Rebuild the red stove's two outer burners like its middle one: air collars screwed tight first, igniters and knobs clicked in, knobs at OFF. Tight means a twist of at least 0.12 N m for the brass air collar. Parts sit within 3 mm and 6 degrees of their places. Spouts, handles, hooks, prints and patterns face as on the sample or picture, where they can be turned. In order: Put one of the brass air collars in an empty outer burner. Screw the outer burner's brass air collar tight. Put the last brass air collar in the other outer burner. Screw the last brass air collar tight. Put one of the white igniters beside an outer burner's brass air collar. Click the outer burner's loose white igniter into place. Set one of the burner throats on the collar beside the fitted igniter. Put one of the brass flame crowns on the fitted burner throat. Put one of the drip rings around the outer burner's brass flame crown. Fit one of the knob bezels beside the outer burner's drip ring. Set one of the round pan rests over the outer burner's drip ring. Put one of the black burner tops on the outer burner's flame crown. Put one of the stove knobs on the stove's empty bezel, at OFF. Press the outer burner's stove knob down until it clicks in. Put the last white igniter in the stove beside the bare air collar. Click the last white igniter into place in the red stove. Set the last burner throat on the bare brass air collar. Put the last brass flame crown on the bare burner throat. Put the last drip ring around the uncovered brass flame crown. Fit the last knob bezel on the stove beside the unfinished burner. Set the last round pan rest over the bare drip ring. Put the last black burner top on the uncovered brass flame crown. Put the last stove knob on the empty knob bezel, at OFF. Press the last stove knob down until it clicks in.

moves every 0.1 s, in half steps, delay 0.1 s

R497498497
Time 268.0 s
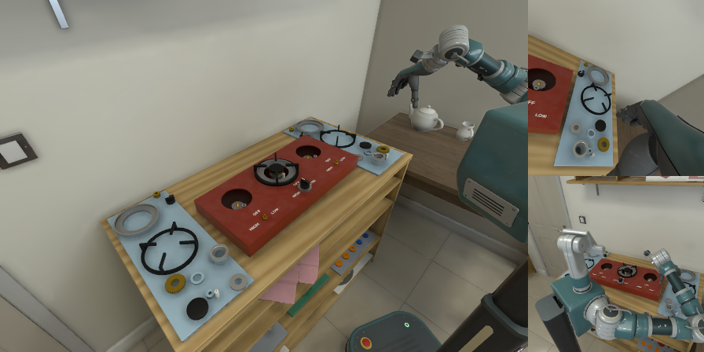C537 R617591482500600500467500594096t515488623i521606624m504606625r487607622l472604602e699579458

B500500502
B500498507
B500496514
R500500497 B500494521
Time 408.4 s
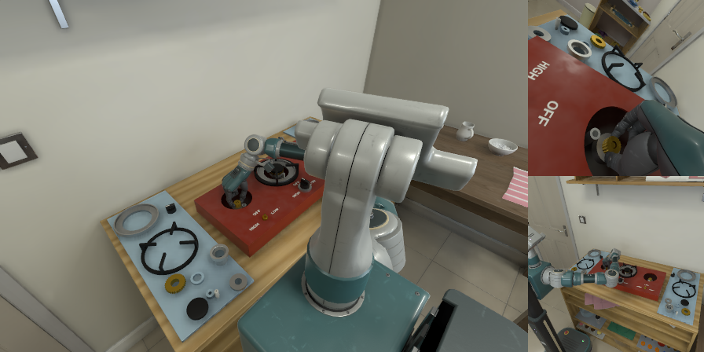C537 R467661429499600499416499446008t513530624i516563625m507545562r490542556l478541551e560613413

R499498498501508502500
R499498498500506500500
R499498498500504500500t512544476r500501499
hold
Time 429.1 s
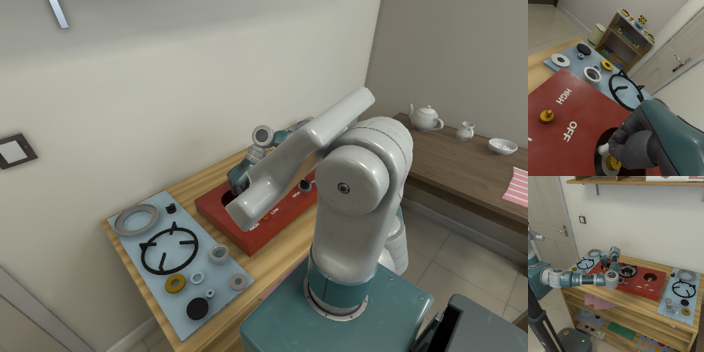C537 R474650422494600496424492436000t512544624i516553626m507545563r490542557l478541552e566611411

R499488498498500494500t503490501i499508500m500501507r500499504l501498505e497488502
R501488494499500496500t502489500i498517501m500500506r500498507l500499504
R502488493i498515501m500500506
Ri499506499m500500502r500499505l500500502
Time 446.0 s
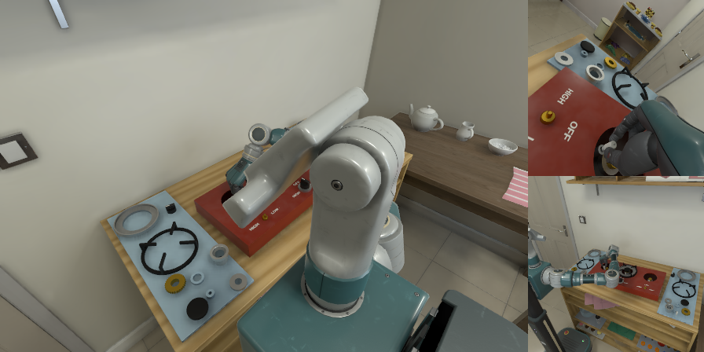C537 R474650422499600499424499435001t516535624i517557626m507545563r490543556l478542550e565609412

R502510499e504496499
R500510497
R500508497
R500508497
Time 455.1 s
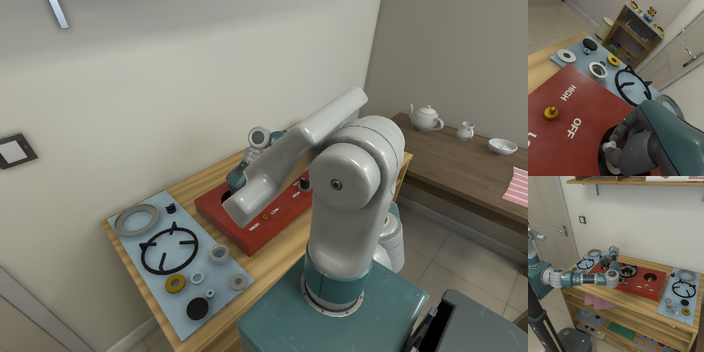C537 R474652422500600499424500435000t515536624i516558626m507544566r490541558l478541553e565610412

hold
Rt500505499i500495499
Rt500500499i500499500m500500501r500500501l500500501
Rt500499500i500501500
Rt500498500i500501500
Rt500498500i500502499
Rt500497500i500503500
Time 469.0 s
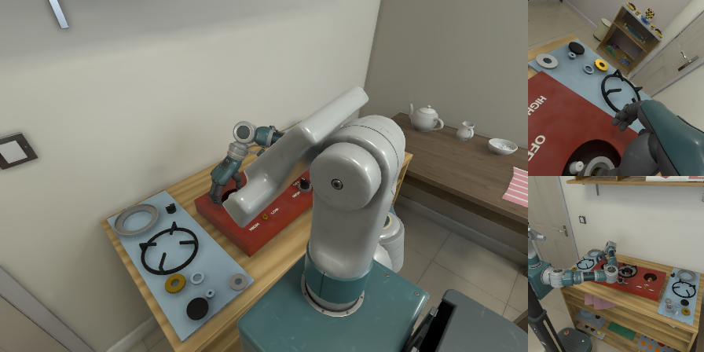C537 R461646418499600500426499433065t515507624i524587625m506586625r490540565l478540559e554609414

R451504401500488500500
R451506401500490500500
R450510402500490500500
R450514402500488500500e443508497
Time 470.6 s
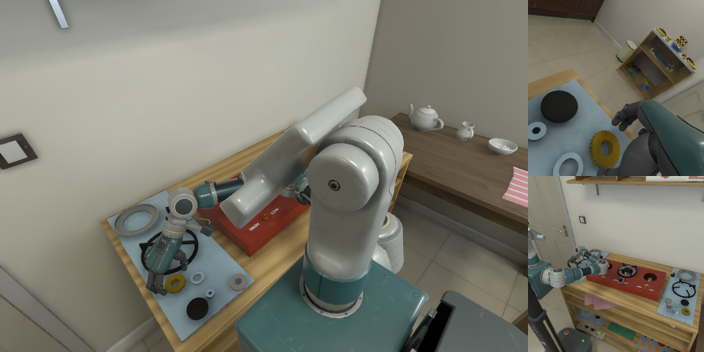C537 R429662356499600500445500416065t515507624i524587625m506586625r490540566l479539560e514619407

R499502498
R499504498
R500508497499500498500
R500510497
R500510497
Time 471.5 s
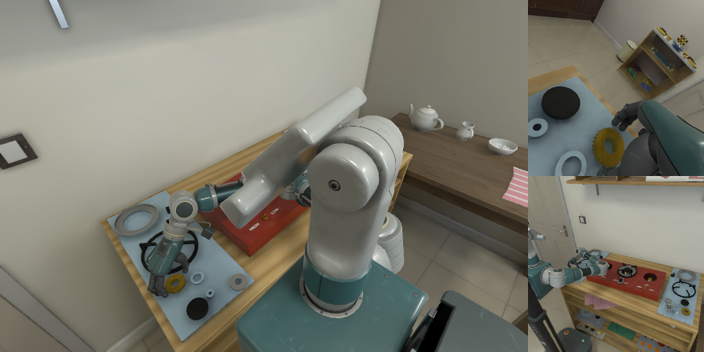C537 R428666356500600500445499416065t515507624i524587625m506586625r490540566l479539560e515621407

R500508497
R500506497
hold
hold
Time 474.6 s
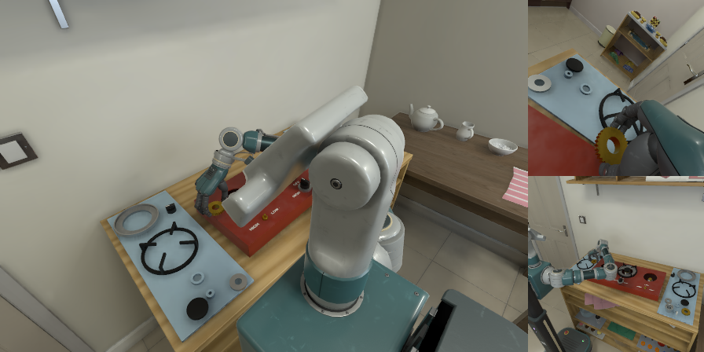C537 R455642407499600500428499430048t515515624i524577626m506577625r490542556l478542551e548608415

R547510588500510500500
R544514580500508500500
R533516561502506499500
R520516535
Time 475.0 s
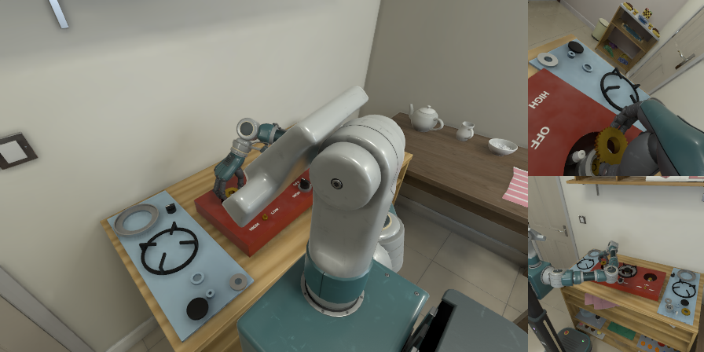C537 R466645426499600499424499435048t515515624i524577626m506577625r490542556l478542551e556608414

R508510514
R502504503
hold
hold
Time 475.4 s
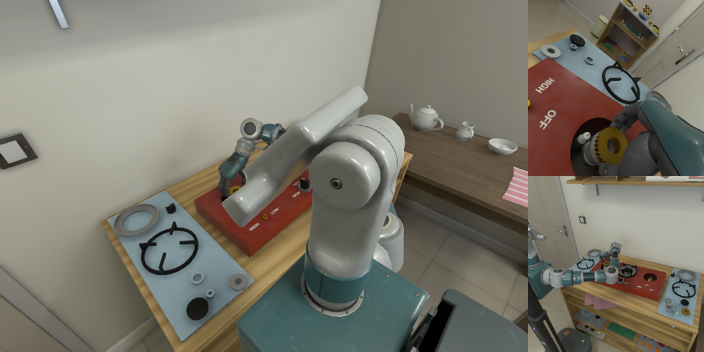C537 R467648429500600500423499436048t515515624i524577626m506577625r490542556l478542551e556609414

hold
R499498496
R499502496
R499504496
R499506496
R498506494
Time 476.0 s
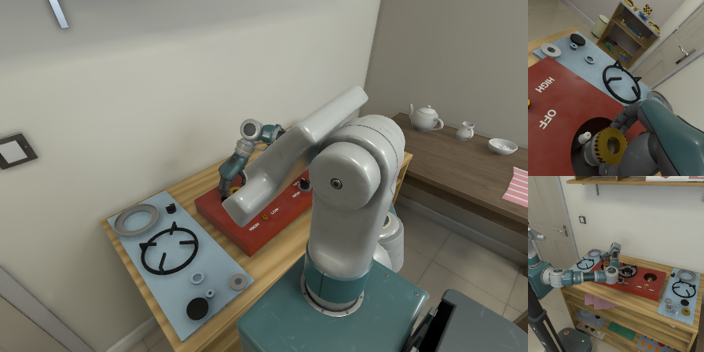C537 R467649429500600500423500436048t515515624i524577626m506577625r490542556l478542551e556609414

R501508494
R502508496
R500508497
R500506497
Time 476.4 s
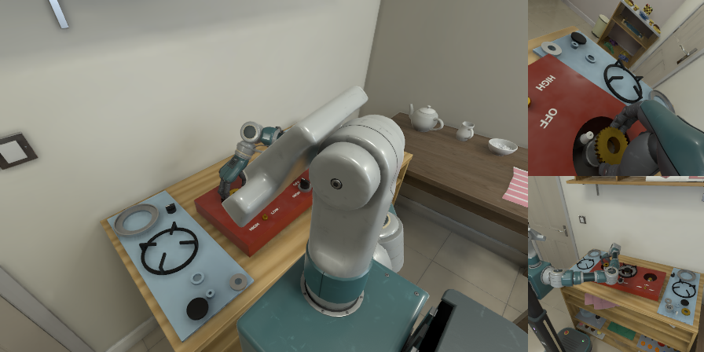C537 R467651429500600500423499436048t515515624i524577626m506577625r490542556l478542551e557610414

R500506497
R500504497
hold
hold
Rt501508499i500496499m500496499
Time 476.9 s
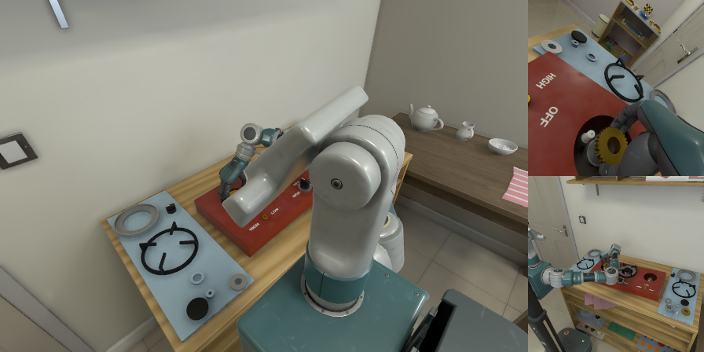C537 R467652429500600500423499436048t515514624i524577625m506578625r490542556l478542551e557611413

Rt501500500i500499500m500499500
Rt500499500i500501500m500501500
Rt500499500i500502500m500502500
Rt500499500i500503500m500503500
Rt500498500i500503500m500503500
Rt500495500i500505500m500505500r500500503l500499503
Rt500497500r500499504
Rr501497505l501498506
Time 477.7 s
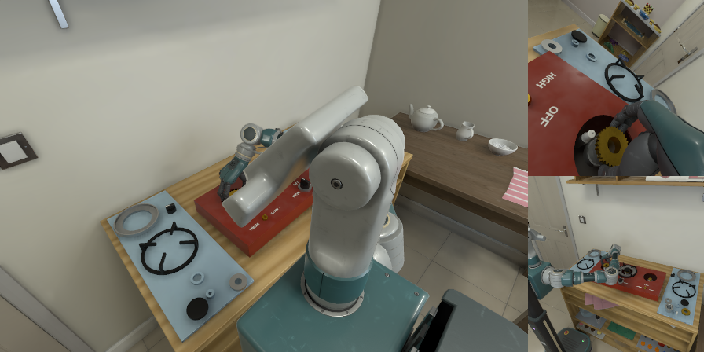C537 R467652429500600500423500436056t515511624i524582625m506582625r490542557l478541551e557611413

Rr500499506
R500492497l500500503
R500480497r500501503l500500502
R498466497r500500502
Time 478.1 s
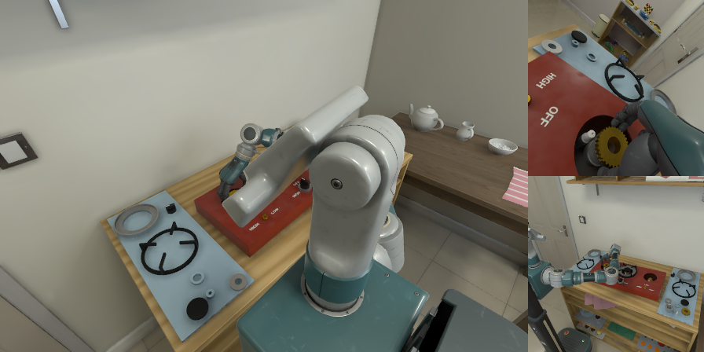C537 R467652429500600500423500436061t515509624i524584625m506585625r490540564l478539557e557611413

R493454495498502501500r500500502l501500501
R475454494498506504500l501500501e485482504
R448466493496510508500
R423480490493514511500
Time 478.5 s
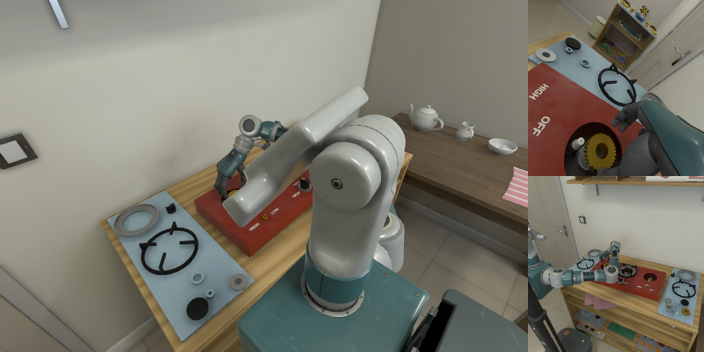C537 R465643429498600499422498438061t515509624i524584625m506585625r490540566l479540559e555608414

R406494488492518512500
R399500489493520513500
R399506486494520515500
R400512487494520518500
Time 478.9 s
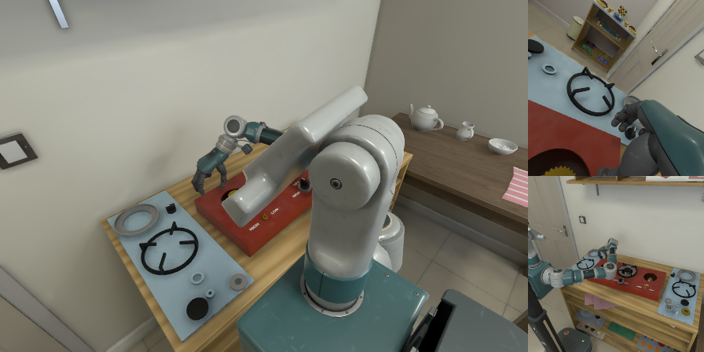C537 R445641427489599494415488448061t515509624i524584625m506585625r490540566l479539559e543609415

R400516487494520518500e443518492
R400522487495520517500
R402524486495520517500
R403530485495522517500
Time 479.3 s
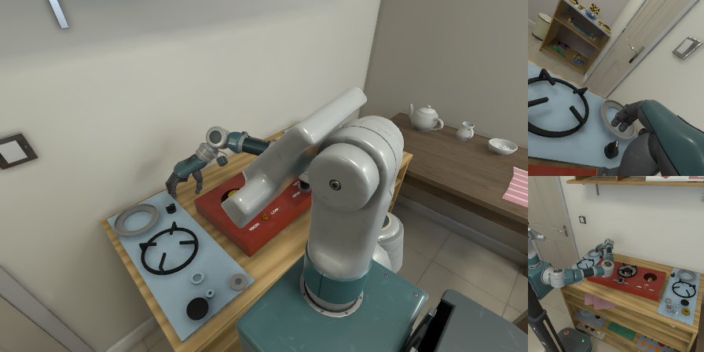C537 R422644425476597491411475462061t515509624i524584625m506585625r490540566l479539559e530613413

R405536486497522518500
R416544488498520517500
R431552491498516514500
R455550492500512510500e467528478
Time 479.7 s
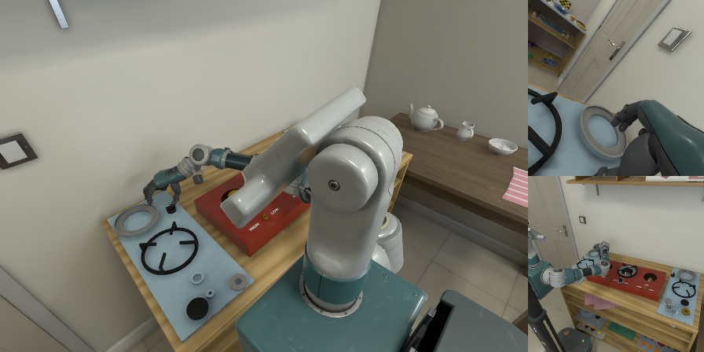C537 R402652422464593492410463477061t515509624i524584625m506585625r490540566l479539559e517620408

R481540495
R498522497
R502510496
hold
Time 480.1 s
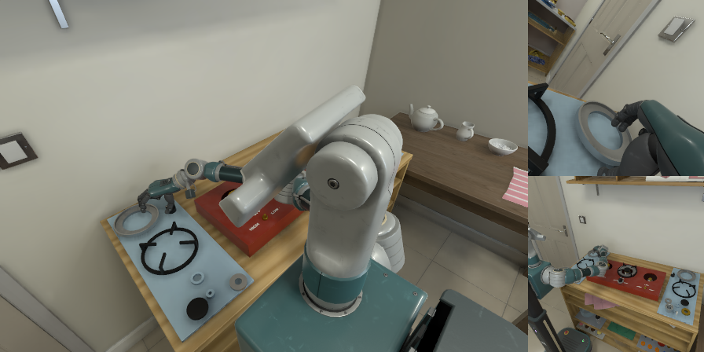C537 R395660422459591494411459481061t515509624i524584625m506585625r490540566l479539559e513625405

hold
R500498497
Rt500506500i500494500m500494500
Rt500511500i500489500m500489500
Rt500512500i500488500m500488500
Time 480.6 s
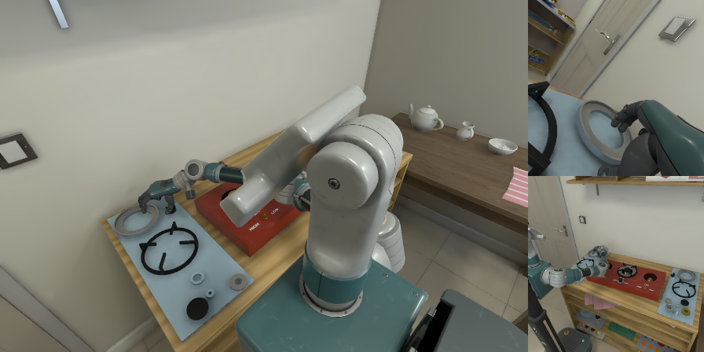C537 R395661422459591494411459481055t515511624i524581625m506582625r490540566l479539559e513625405

Rt500511500i500488500m500488500
Rt500510500i500488500m500488500
Rt500510500i500489500m500489500
Rt500509500i500494500m500495500
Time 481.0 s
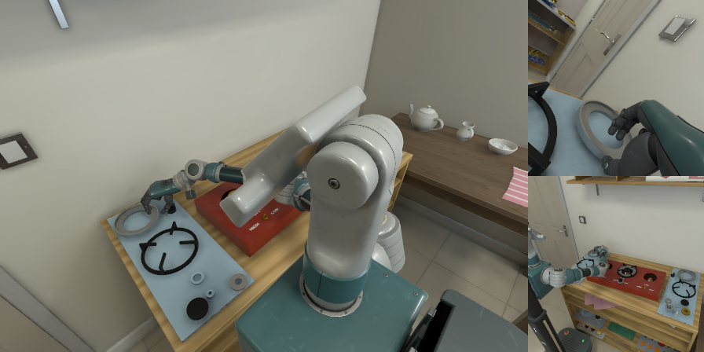C537 R395661422459591494411459481026t515525625i524566626m506566625r490540566l479539559e513625405

Rt500504500i500497500m500497500
hold
Rt500504499i499496499m500496499r500500499
R500498497t500502500i500499500m500499500r500499500
hold
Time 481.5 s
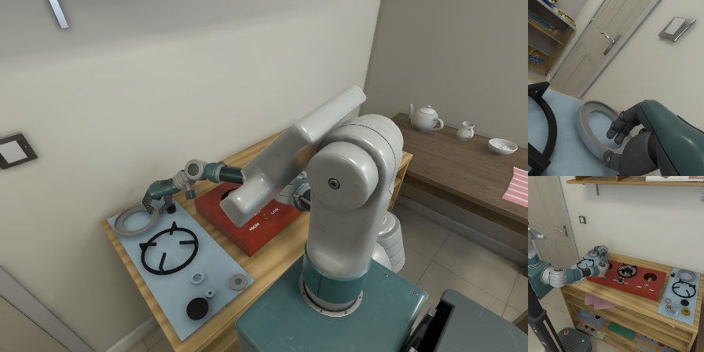C537 R395661422459591494411459481014t515532624i524561625m506561625r490540566l479539559e513625405

R500496497
Ri500501500
Rr500501500
R500498497
R500496497
R500496497
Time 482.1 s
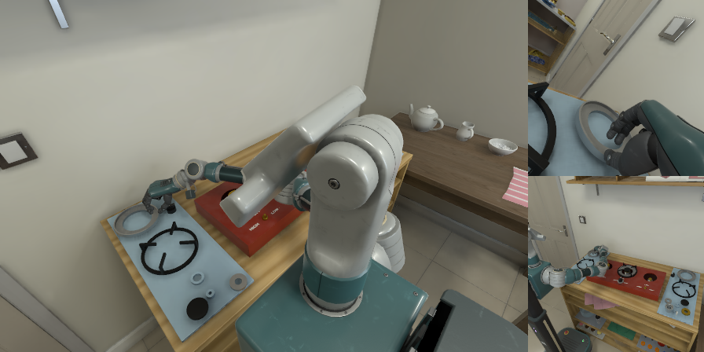C537 R395661422459591494411459481013t515533625i524561625m506560625r490540566l479539559e513625405

R502498499
hold
hold
hold
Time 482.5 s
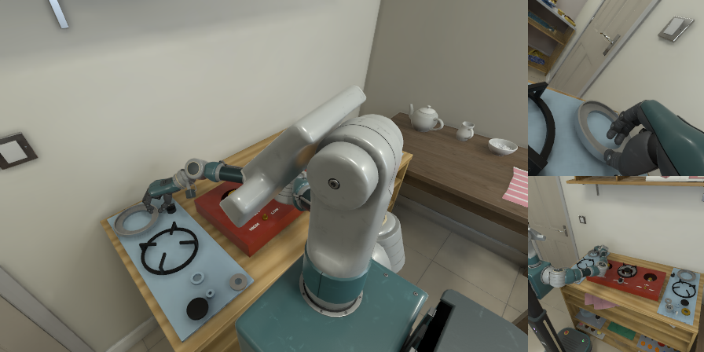C537 R395660422459591494411459481013t515533625i524561625m506560625r490540566l479539559e513625405

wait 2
R500500497
R500504497500500503500
R502506496
R502508496
R500508497
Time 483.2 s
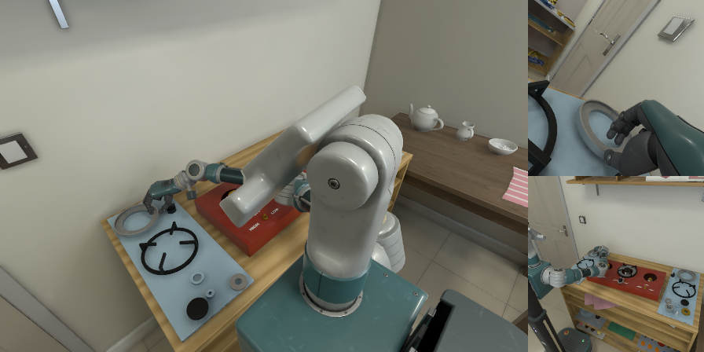C537 R395662422458591494411458481013t515533625i524561625m506560625r490540566l479539559e513626404

R500510497
R500510497
R500510497
R500510497
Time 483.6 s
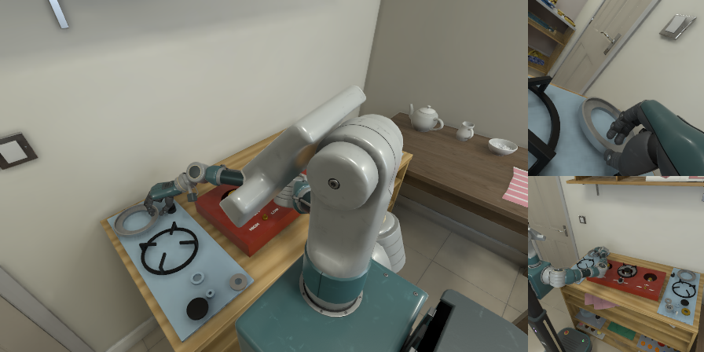C537 R395664422458591494411458481013t515533625i524561625m506560625r490540566l479539559e513627404

R500508497
R500508497
R502508496
R502506496
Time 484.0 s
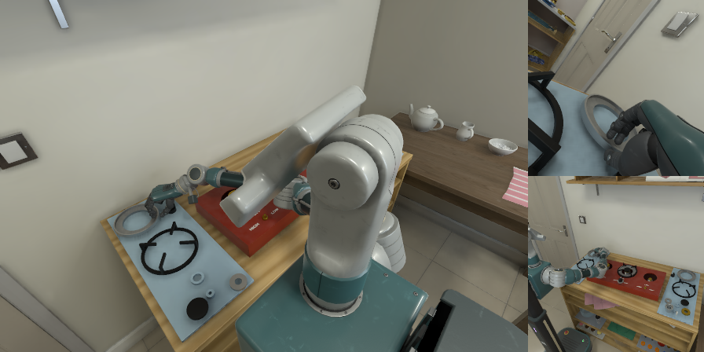C537 R395666423458591494411458481012t515533625i524561625m506560625r490540566l479539559e512628403

hold
hold
R499504496t500502500i500497500m500497500
R500506497t500504500i500495500m500495500
Ri500494500m500495500
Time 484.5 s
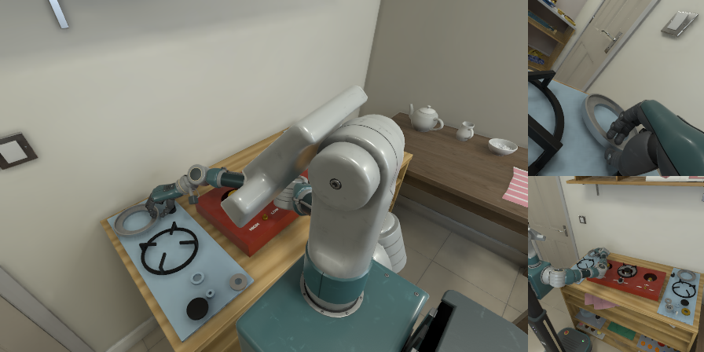C537 R396666423458591494411458481010t515535624i524560626m506560625r490540566l479539559e512629403

R499506496t500503501i500494500m500495500
R499504496t500499500i500494499m500500499
R501504494t501508497i499495498m500495497r500500499
R499502496t503525488i497488494m499488493r500500497l500500498
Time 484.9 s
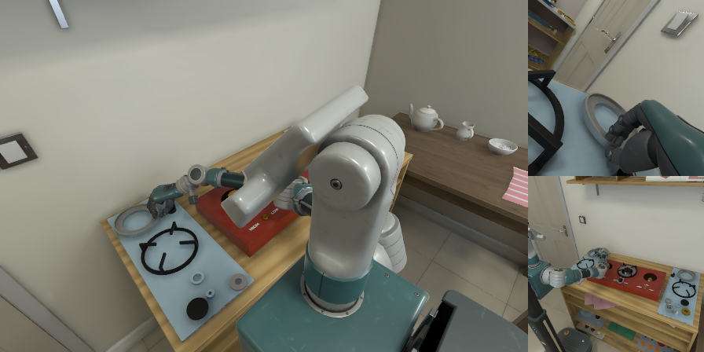C537 R396667423458591494411458481003t515537625i525555626m507556626r490540566l479539559e512629403

Rt506539478i495482491m498481490
R501498494t507541475i495480489m498480488r500500497l501500497
Ri495480490m498479488r500500497
R500498497t507538477i495478489r500500497l501501498
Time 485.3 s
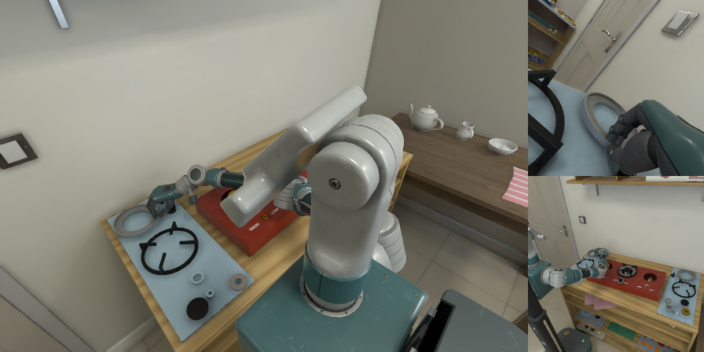C537 R396667423458591494411458481000t514541623i523554625m507555625r490540563l479540557e512629403

Rr500500497l500500498
Rr500500497l500500498
hold
Rt508539476i494479489r500501497l500501498
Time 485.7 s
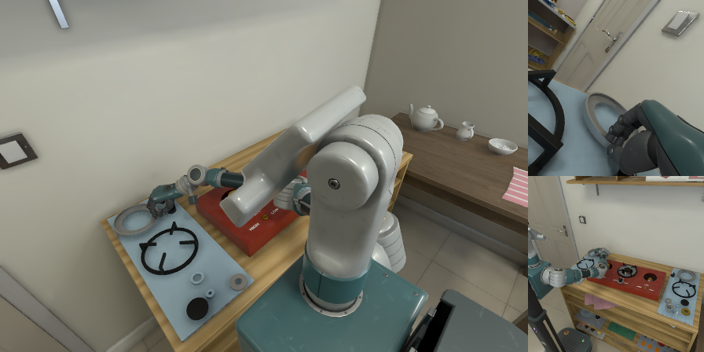C537 R396667423458591494411458481000t514541623i524554625m505555625r490540560l479540554e512629403

R502496496
R502488496
R500476497r500501499l500501498
R500460497
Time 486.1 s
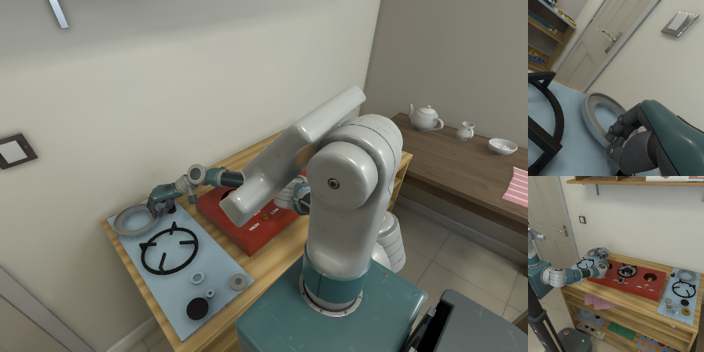C537 R396665422458591494411458481000t514541623i524554625m505555625r490541557l479541552e513629403

R504446499e507470515
R523440500r499501499
R545440502
R569448506500498503500
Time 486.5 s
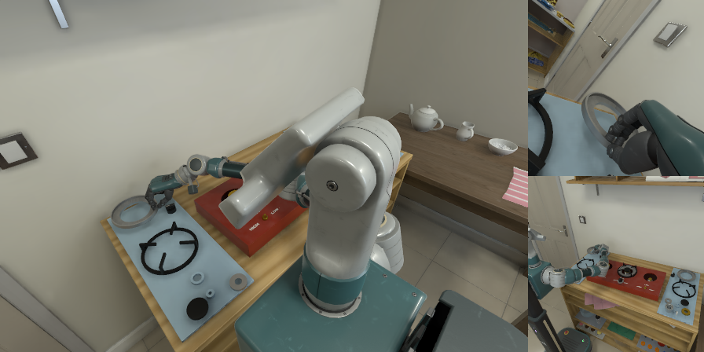C537 R399654423458591494411458481000t514541623i524554625m505555625r490542556l478542551e516623407

R582460509
R587470510500498503500
R587474507
R589476508498498501500e580492508
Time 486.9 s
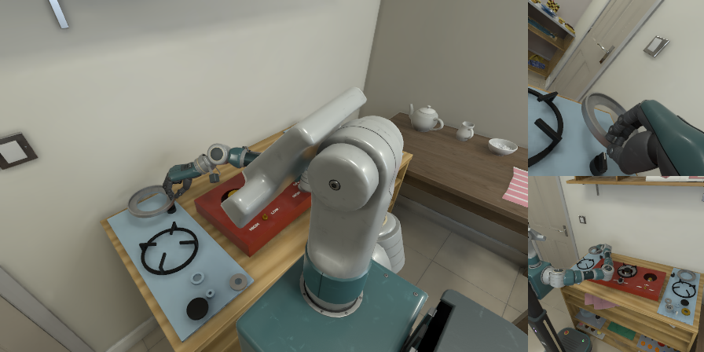C537 R417646425457590494412456480000t514541623i524554625m505555625r490542556l478542551e533621412

R590482507498496501500e584490502
R592484509
R592486509500498503500
R590488510i494478488r500501500
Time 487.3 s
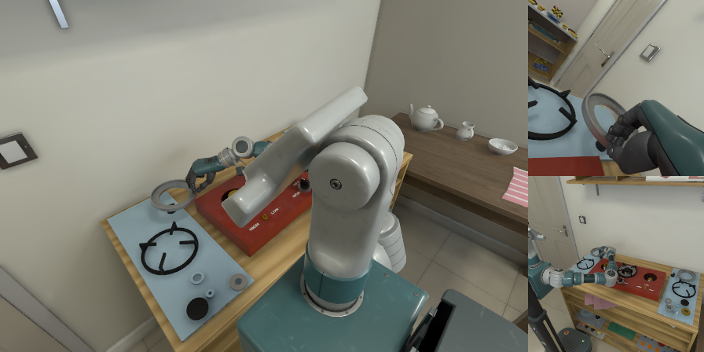C537 R437642428456589493413455479000t514541623i524554625m505555625r490542556l478542551e552618412

R592490509498498501500
R592492509497498502500
R593494510
R593498510500498503500e571478477
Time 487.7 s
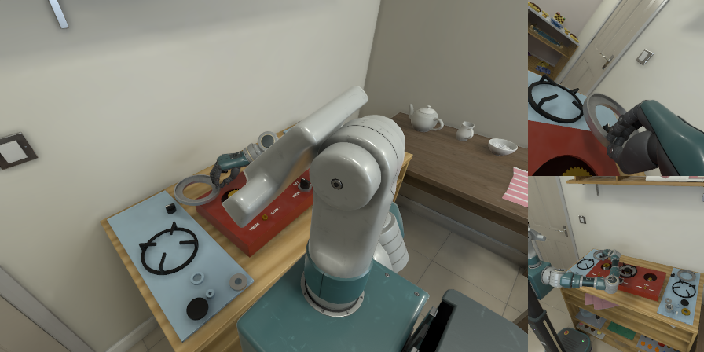C537 R457641430454588492414453479000t514541623i523554625m505554625r490543556l478542551e570617409

R590498510500496503500e567474475
R589502509e563472473
R583506508498498501500e556470473
R567512508
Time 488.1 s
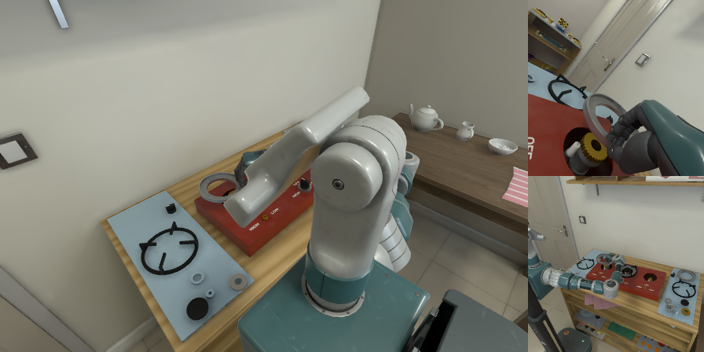C537 R477641433453588491415452477000t514541623i523554625m505554625r490543556l478542551e586611403

R549518504
R526520500
R507516499
R500510497
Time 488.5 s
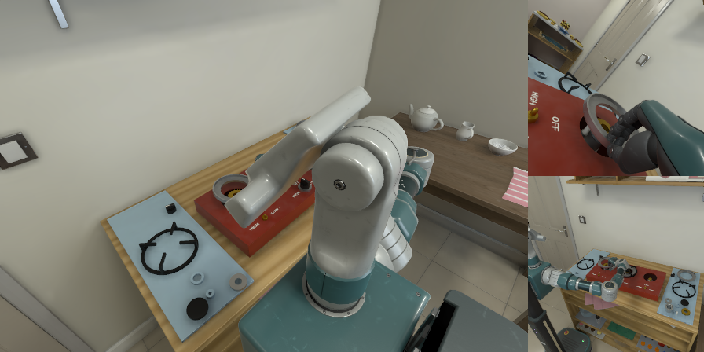C537 R486645434453588490415452477000t514541623i523554625m505554625r490543556l478542551e593607399

hold
hold
hold
R499500498502500499500
hold
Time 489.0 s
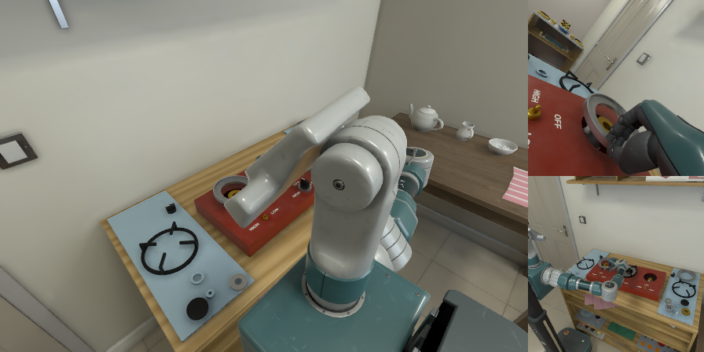C537 R486646434453588490415452477000t514541623i523554625m505554625r490543556l478542551e593607399

R499502496502500496500
R499504496504500492500
R499506496504500489500
R501506494504500489500
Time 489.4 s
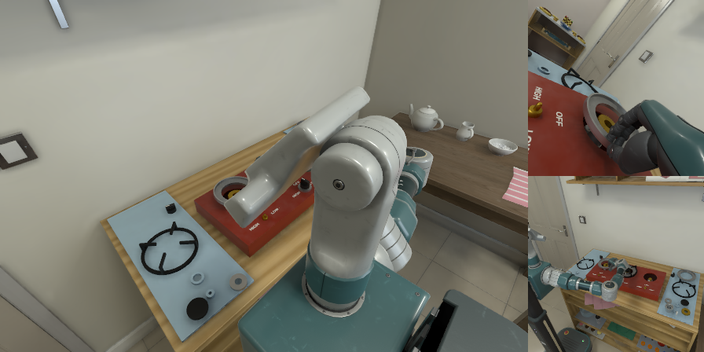C537 R486647434456589492414455476000t514541623i523554625m505554625r490543556l478542551e592607400

R501504494504500492500
R499504496504500492500
R499504496
R499504496502500496500
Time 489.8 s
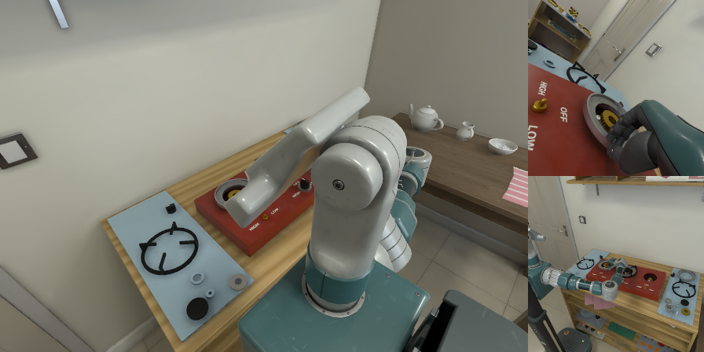C537 R486649434463593494411463475000t514541623i523554625m505554625r490543556l478542551e592607400

R500506497t508538477
R500506497
R498506497
R495506497
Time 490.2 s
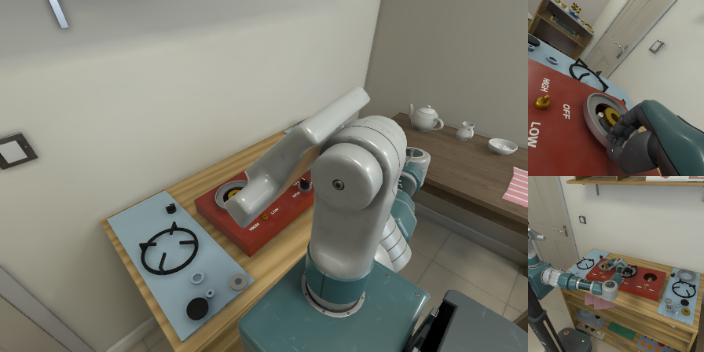C537 R486650434465593495410465475000t514541623i523554625m505554625r490543556l478542551e591608400

R498506497
R500506497
R500506497
R500506497
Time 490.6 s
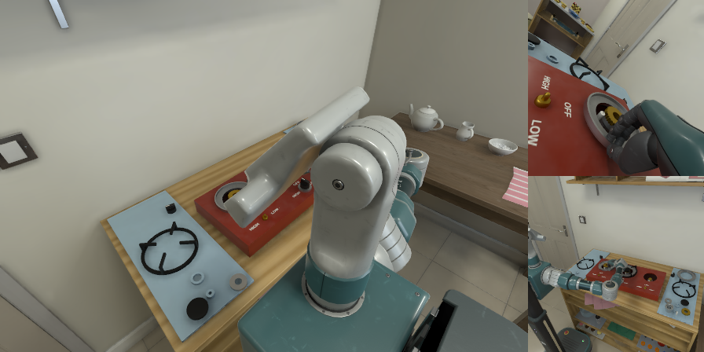C537 R486652433465593495410465475000t514541623i523554625m505554625r490543556l478542551e591608400

hold
hold
R500498497
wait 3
Rt504525488i497485493m500488493
Rt501504499i500497499m500498499
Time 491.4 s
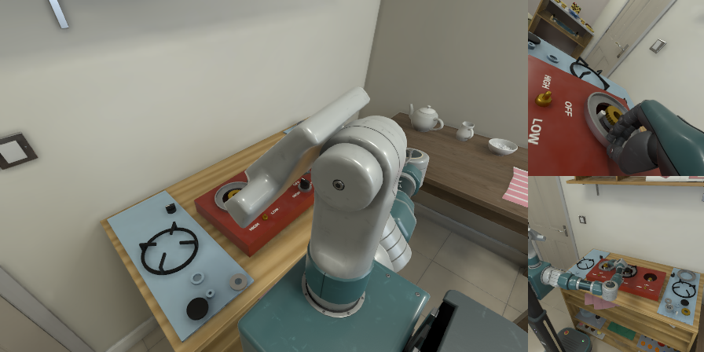C537 R486652434464593495410464475000t515540623i523554625m506554625r490543556l478542551e591608400

Rt500499500i500501500m500501500
Rt500499500i500501500m499501500
Rt500498500i499501500m499501500
Rt500497500i500502500m499502500
Rt500495500i500504499m500503499
